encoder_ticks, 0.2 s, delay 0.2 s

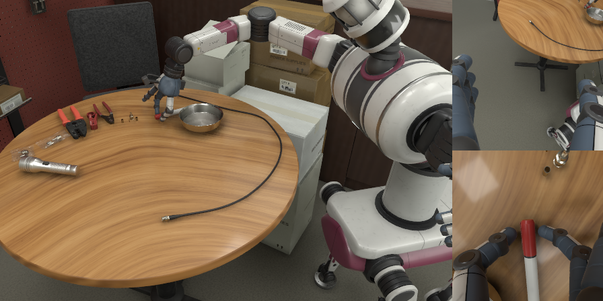R joints 139 61 71 85 91 64 -84, 772 -429 770, 35 4 -94, 29 -95 7, 26, tips 0 -23 145, 23 95 136, 0 21 147, -23 95 136. L joints 140 137 124 131 146 78 -117, 370 406 1040, 69 -51 -52, -58 -81 2, 126, tips 0 76 145, 23 -74 147, 0 -74 147, -23 -74 147. Torso joints 19. Camera 829 780 1464, -19 -79 -58, -97 23 1
3634,2745,2857,3012,3081,2771,1093,26,0,-23,145,23,95,136,0,21,147,-23,95,136,3636,3607,3464,3537,3706,2933,711,126,0,76,145,23,-74,147,0,-74,147,-23,-74,147,19

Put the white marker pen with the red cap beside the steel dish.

3654,2751,2862,3019,3086,2794,1093,32,0,-27,145,23,99,132,0,22,147,-23,104,129,3636,3608,3465,3537,3707,2933,711,126,0,76,145,23,-74,147,0,-74,147,-23,-74,147,19
